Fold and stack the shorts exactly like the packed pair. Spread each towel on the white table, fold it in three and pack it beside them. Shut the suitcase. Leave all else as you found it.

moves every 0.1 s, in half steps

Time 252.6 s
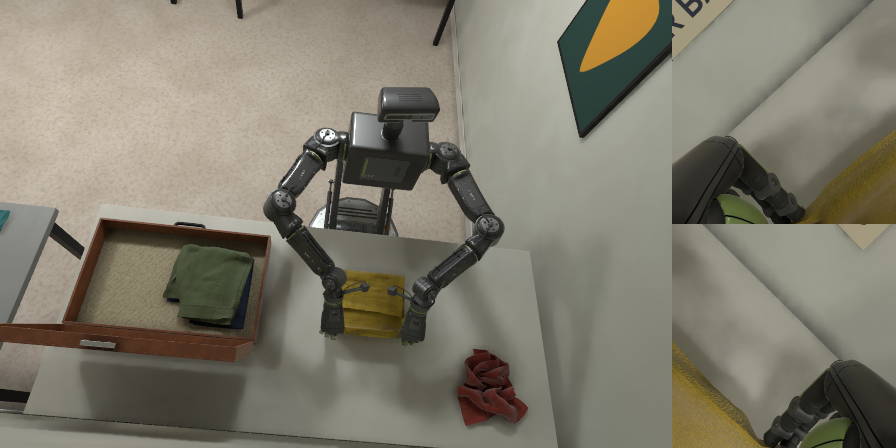C565 R528860317499600492506492400000t514538624i521550626m505551625r487547622l472549609e477796402 L587860312500600493521507598000t514465625i522450626m507451626r488453622l473451610e652799387

R500472548490500501500 L505472550488500502500
R501476554488500502500 L505476554486500502500
R504480558486500500500 L506480558486500500500
R504482560486500500500 L506484560486500500500
R502490560486500502500e469500524 L506490560486500500500
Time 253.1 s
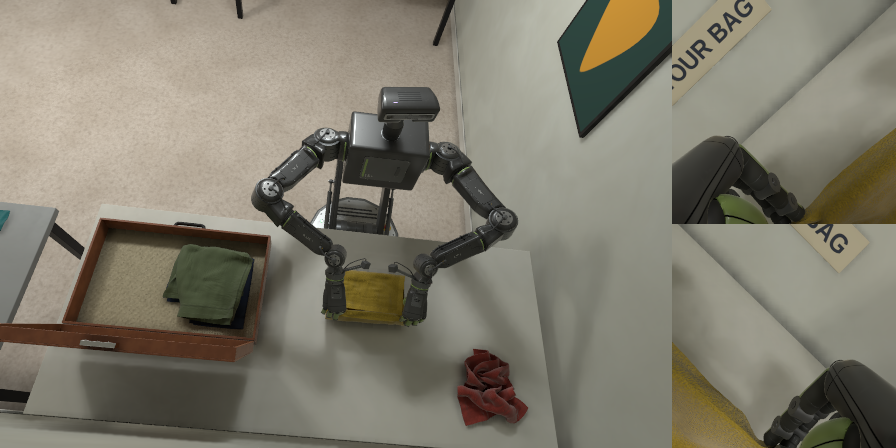C565 R529854331499598480506481402000t514538624i521550626m505551626r487547622l472549609e467794409 L588854326499598480521520596000t514465625i522450626m507451626r488453622l473451610e663797392

R502498558486500502500e475498522 L506498558486500500500
R504508558486500502500 L506508558488500502500
R504516556486500502500 L505516556488500502500
R503522554486500502500 L507522552486500500500e515522508
R503524550486500502500 L507526550486500500500e513522506
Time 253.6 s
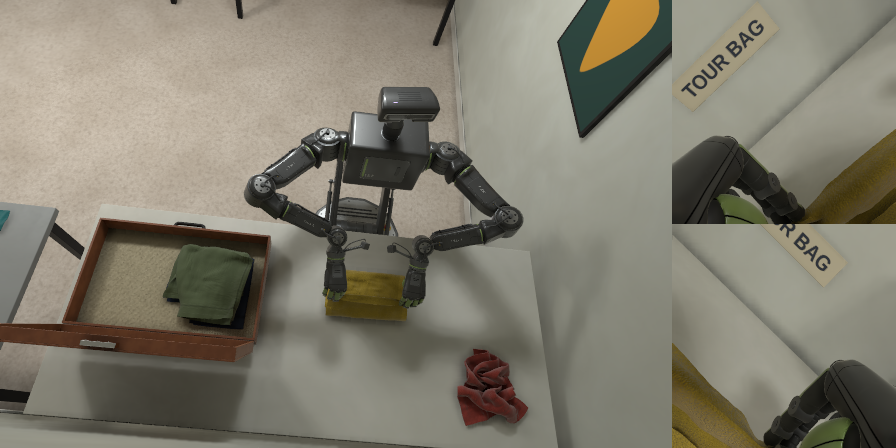C565 R530856346497594467507467406000t514538624i521550626m505551626r487547622l472549609e461798414 L589856341497594467521533592000t514464625i522450626m507451626r488453622l473451610e669801396

R502526546488500502500 L504526546488500500500e508522503
R502526542488500502500 L504526542488500500500
R501528536488500502500 L505528536488500502500
R502528532490500501500 L504528532490500501500
R502526528490500501500 L504526530490500499500
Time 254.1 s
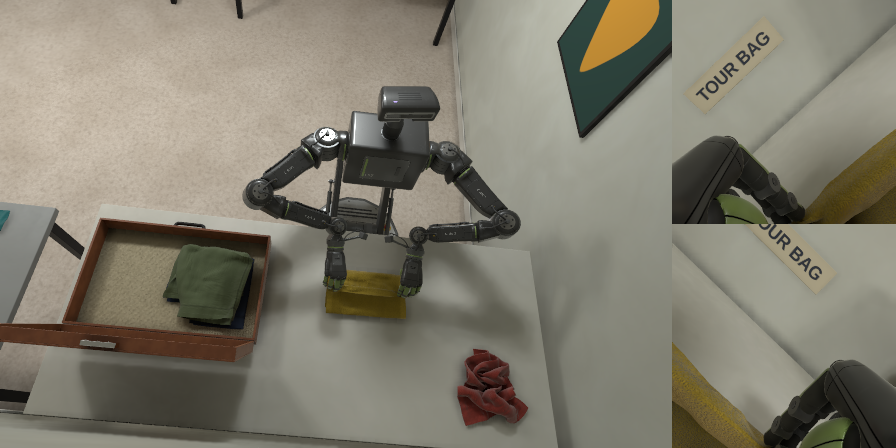C565 R530864356496590456507457410000t514538624i521550626m505551626r487547622l472549609e460806415 L590864351496590457520543588000t514464625i522450626m507451626r488453622l473451610e671809397

R501526524490500503500 L503526526490500499500
R499526522492500503500 L503526520492500501500
R500522518494500501500 L502524516494500499500
R499514510 L501514510e494510497
Re502498498 Le496498497
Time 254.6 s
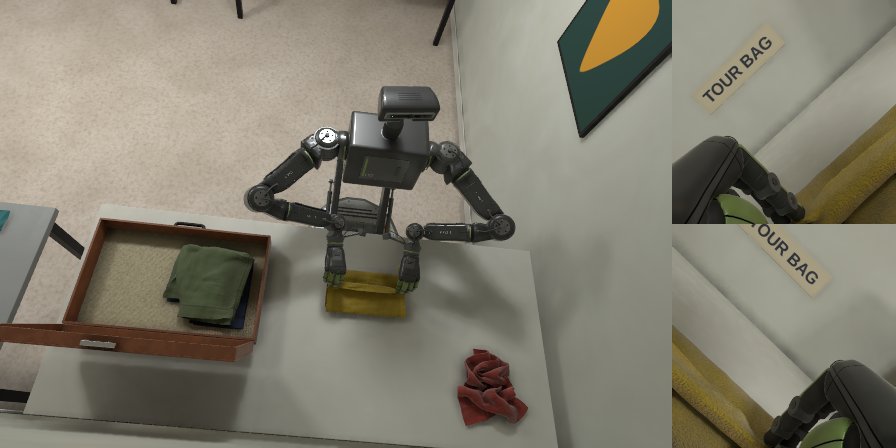C565 R531869361496587450507451413000t514538624i521550626m505551626r487547622l472549609e460813415 L590870356496587451520549585000t514464625i522450626m507451626r488453622l473451610e670815397

L500498502500500500500
hold
hold
R500506512498500502500 L501506510498500500500
R501514522496500503500 L501514520496500501500
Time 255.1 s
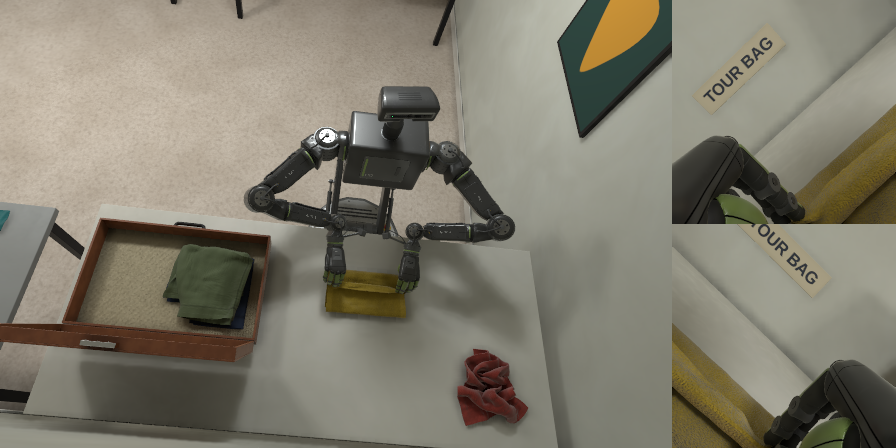C565 R531870362496586450507450414000t514538624i521550626m505551626r487547622l472549609e460812415 L590870356495586450520550584000t514464625i522450626m507451626r488453622l473451610e670815397

R503518526496500501500 L501518526496500499500
R503516524496500501500 L501518524496500499500
R502510514 L502510516
L501502506
hold
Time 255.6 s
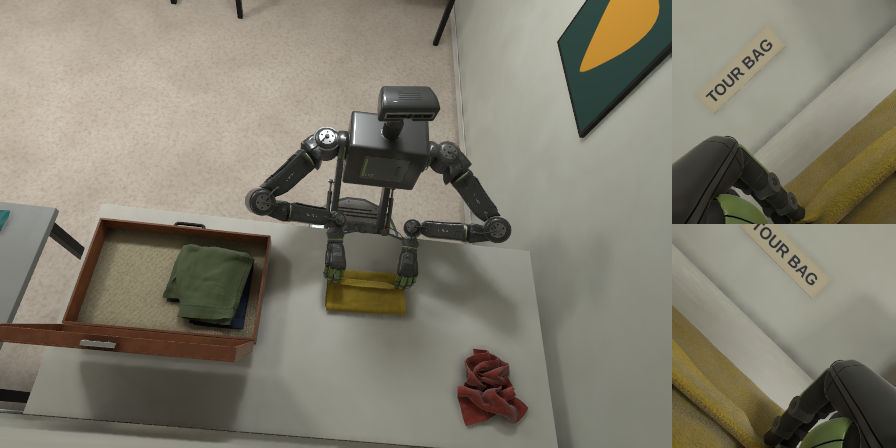C565 R531874366495585448508448415000t514538624i521550626m505551626r487547622l472549609e461817415 L590874361496585448520552583000t514464625i522450626m507451626r488453622l473451610e669820397

R500498502
Lt506463482r500499500l499499500
Rt504522490i499491496m499499497r499508501l498507502 Lt504476489i498510495m498502497r499491501l497492501
Rt502497499i500513501m499511500r499520502l497519503 Lt502501499i499489501m498484501r499477502l497478502
Rt501476501i500525501m500527500r499527501l499527501 Lt501521501i500474500m498469502r500470501l500471500
Rt501471501i499528499m500525500r500523499l502524499 Lt501527501i498473499m499475500r501480499
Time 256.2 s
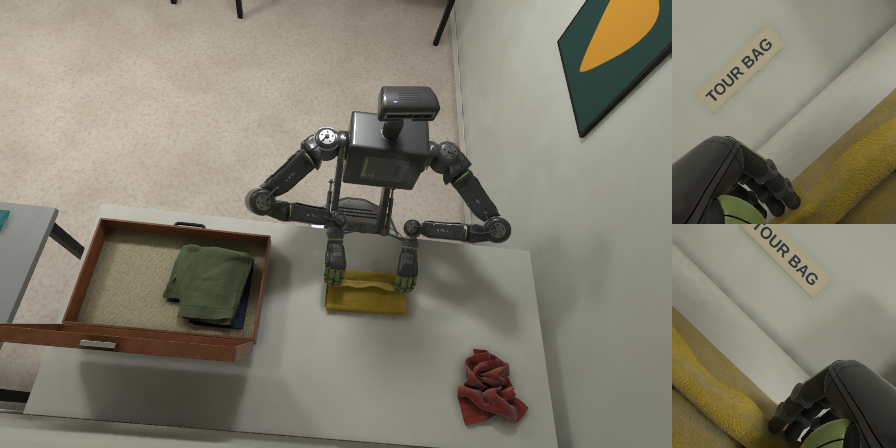C565 R531874366495585448508448415028t515526625i522568627m504570626r486570623l470572611e461817415 L590874361496585448520552583029t515474625i522432627m505428628r487427624l470426611e669820397

Rt500478500r501513498 Lt500521500m499487498
Rt500492499i499508499r501507499l502507498 Lt500508499m500495498r500494499l501494499
Rt500499500l501503499 Lt500501499i500499500l501496499
hold
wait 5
R501496504 L501496504
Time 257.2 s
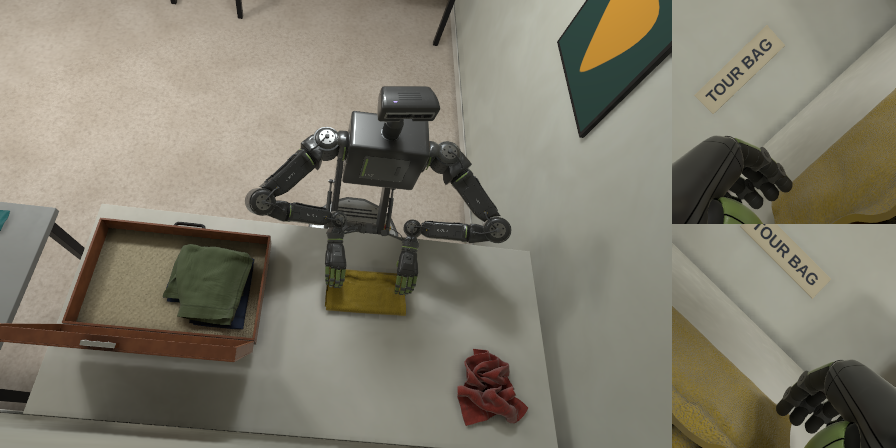C565 R531874366495585448508448415052t515513625i521581625m504580625r487581622l472583609e461817415 L590874361496585448520552583052t515486624i521420626m504419625r487419622l472417609e669820397

R502486512506500499500 L502486512506500499500
R502476518512500498500 L502476518512500498500e506476499
R501468520516500498500e492464503 L503468520518500498500e508464499
R500466518520500499500 L501466520522500497500e508460499
R500464516524500499500 L500464516524500499500e506458501
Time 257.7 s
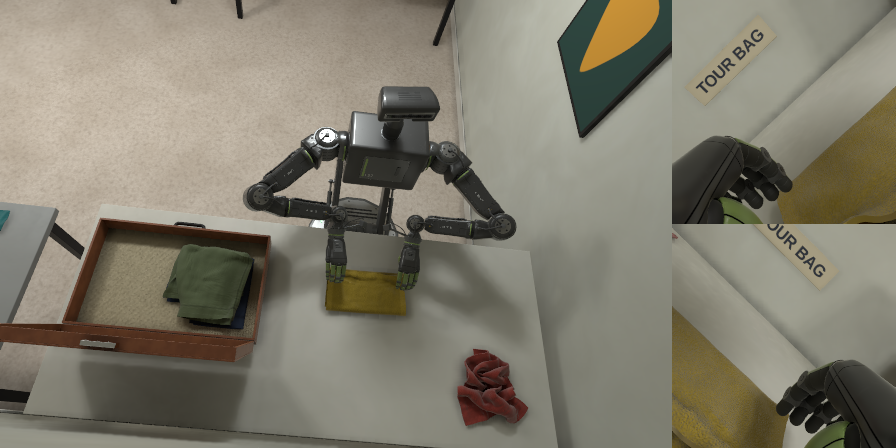C565 R532868370496591458507459409052t515513625i521581625m504580625r487581622l472583609e459810415 L591868365497591459521541589052t515486624i521420626m504419625r487419622l472417609e671813397

R502462512526500499500 L502462514526500499500
R501458508528500498500 L501456510526500497500
R501450504528500498500 L501450504526502497500
R498444500526500499500 L500446500526502499500
R500440498524498497500e496446515 L500440498524502499500e508446511
